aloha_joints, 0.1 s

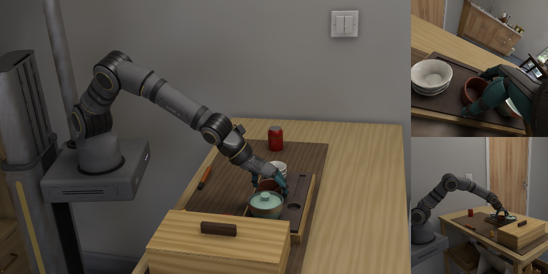R joints 50 39 26 85 2 22 -1, 581 -238 66, 14 26 -96, 87 -49 0, 74, tips 13 -4 104, 18 82 105, 3 82 105. Torso joints 515. Base. Camera 576 -1406 767, -12 90 -42, 99 9 -8
[0.879, 0.687, 0.455, 1.481, 0.039, 0.382, -0.025, 0.91, 0.013, -0.004, 0.104, 0.018, 0.082, 0.105, 0.003, 0.082, 0.105, 0.515, 0.000, 0.000, 0.000]

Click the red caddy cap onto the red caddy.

[0.880, 0.662, 0.455, 1.472, 0.042, 0.414, -0.017, 0.86, 0.013, 0.000, 0.105, 0.018, 0.079, 0.106, 0.003, 0.081, 0.105, 0.515, 0.000, 0.000, 0.000]
